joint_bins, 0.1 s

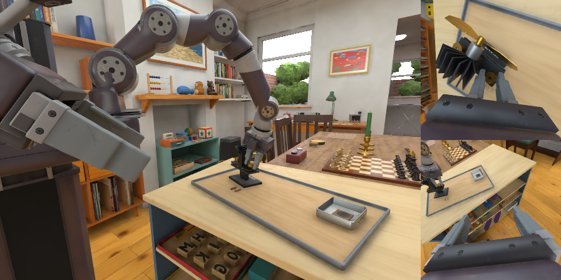R joints -20 0 42 121 124 41 21, 372 53 277, 36 70 -62, 88 -47 -3, 94. L joints 57 47 27 76 -37 38 -117, 225 595 98, -34 16 -93, 94 0 -35, 27. Torso joints 745. Base. Camera 586 -56 326, -65 74 -18, 76 65 -3

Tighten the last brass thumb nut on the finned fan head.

128 128 128 128 128 128 128 255 128 129 127 130 127 127 110 67 128 128 128 128
